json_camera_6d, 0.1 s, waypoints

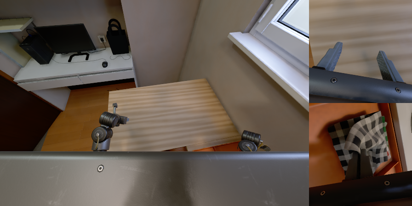R 589 387 663, 20 91 37, 1 38 -93, 3. L -233 114 752, 3 13 99, 98 17 -5, 70. Base. Head 0 58. Camera 844, 0 -53 -85
{"right": {"position": [0.589, 0.387, 0.663], "rotation": [0.979, -0.191, -0.071, 0.007, 0.379, -0.925], "gripper": 0.003}, "left": {"position": [-0.233, 0.114, 0.752], "rotation": [0.179, -0.977, 0.118, 0.983, 0.174, -0.051], "gripper": 0.070}, "base": [0.000, 0.000, 0.000], "head": [0.000, 1.014]}

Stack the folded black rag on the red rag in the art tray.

{"right": {"position": [0.588, 0.390, 0.676], "rotation": [0.978, -0.196, -0.069, -0.007, 0.300, -0.954], "gripper": 0.005}, "left": {"position": [-0.233, 0.115, 0.752], "rotation": [0.179, -0.976, 0.120, 0.983, 0.174, -0.053], "gripper": 0.070}, "base": [0.000, 0.000, 0.000], "head": [-0.009, 1.012]}
